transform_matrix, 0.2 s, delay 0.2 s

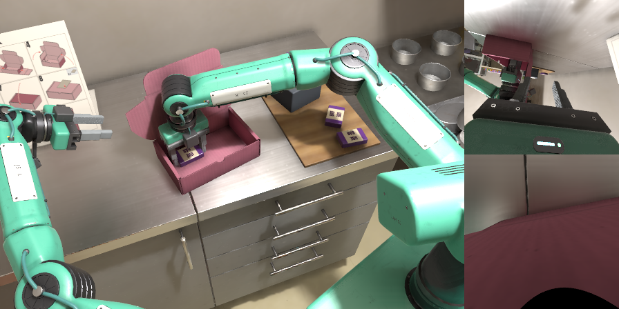R 657 59 21, 5 -2 -100, -10 -99 1, 69. L 768 217 134, -7 -86 -50, 100 -8 0, 48. Base. Camera 48 333 786, 54 -36 -76, -60 -80 -4
right matrix: 0.993 -0.105 0.055 0.657 -0.104 -0.994 -0.016 0.059 0.056 0.010 -0.998 0.021; gripper: 0.069
left matrix: 0.038 0.997 -0.074 0.768 0.499 -0.083 -0.863 0.217 -0.866 -0.004 -0.500 0.134; gripper: 0.048
base: 0.000 0.000 0.000

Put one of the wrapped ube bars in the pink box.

right gripper: 0.084
left matrix: 0.038 0.997 -0.074 0.768 0.499 -0.083 -0.862 0.217 -0.866 -0.004 -0.501 0.134
